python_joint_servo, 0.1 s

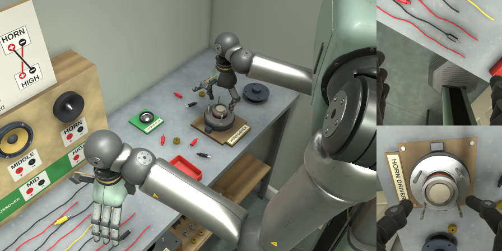R joints -16 4 9 116 32 -102 -13, 346 -352 120, 0 0 -100, 90 -44 0, 67, tips 0 -43 145, 23 102 129, 0 41 147, -23 103 129. L joints 10 3 -10 104 11 -114 90, 501 194 201, 0 0 -100, 0 -100 0, 126, tips 0 76 145, 23 -74 147, 0 -74 147, -23 -74 147. Torso joints 922. Base. Camera 226 616 1001, 17 -67 -72, -97 -25 1
right.servo_j([-0.275, 0.077, 0.160, 2.016, 0.555, -1.787, -0.224])
right.gripper.move(0.067)
right.move_thumb(0.000, -0.043, 0.145)
right.move_index(0.023, 0.102, 0.129)
right.move_middle(0.000, 0.041, 0.147)
right.move_ring(-0.023, 0.103, 0.129)
left.servo_j([0.178, 0.045, -0.180, 1.810, 0.188, -1.984, 1.568])
left.gripper.move(0.126)
left.move_thumb(0.000, 0.076, 0.145)
left.move_index(0.023, -0.074, 0.147)
left.move_middle(0.000, -0.074, 0.147)
left.move_ring(-0.023, -0.074, 0.147)
torso.move(0.922)
base.move(0.000, 0.000, 0.000)

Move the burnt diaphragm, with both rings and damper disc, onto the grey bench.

right.servo_j([-0.272, 0.059, 0.169, 1.990, 0.555, -1.757, -0.240])
right.move_index(0.023, 0.103, 0.129)
right.move_ring(-0.023, 0.102, 0.130)
